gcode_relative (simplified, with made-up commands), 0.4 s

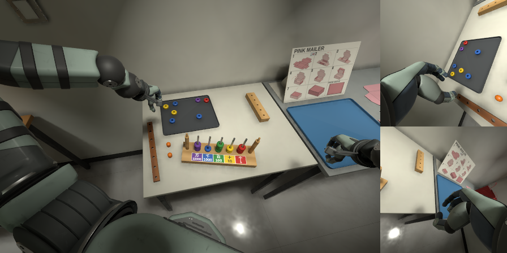R 478 -310 236, 0 1 -100, 99 -14 0, 9, tips 15 24 91, 15 55 91, 5 37 62, -9 34 55. L 476 304 240, 1 0 -100, -99 -13 -1, 38, tips 13 -14 104, 20 -64 106, 5 -65 105, -8 -34 55. Base. Head 21 54. Camera 123 25 693, 54 21 -81, 35 -94 0

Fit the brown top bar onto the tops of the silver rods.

T1 G91 G1 X0.0 Y0.6 Z0.2
T2 G91 G1 X0.0 Y0.6 Z-0.2 A0.0 B0.0 C0.0 S37.9
M100 (base) -11.2 7.1 13.4
